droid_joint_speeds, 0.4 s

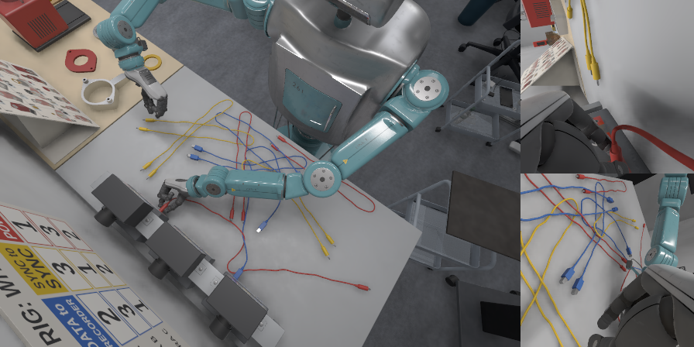R joints 84 82 -67 107 115 -65 -86, 493 -350 153, 41 -3 -91, -11 99 -8, 1, tips 16 36 123, 16 60 124, 6 43 73. L joints 78 -7 -84 51 35 -22 -36, 681 -157 36, 83 -5 -56, 8 100 3, 4, tips 17 -34 124, 16 -60 127, 7 -45 63. Torso joints 193. Base. Camera 659 174 809, -31 -20 -93, -62 78 4

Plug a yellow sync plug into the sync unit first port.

[-0.30, 0.36, -0.19, 0.58, -1.40, 1.07, 1.39, 0.89, 0.000, 0.000, 0.000, 0.000, 0.000, 0.000, 0.000, 0.000, 0.000, 0.01, 0.36, 0.08, 0.81, -0.10, -0.43, 0.14, 0.87, -0.003, 0.013, 0.001, -0.003, -0.017, -0.002, -0.002, 0.004, 0.022, 0.000, 0.000, 0.000, 0.000]
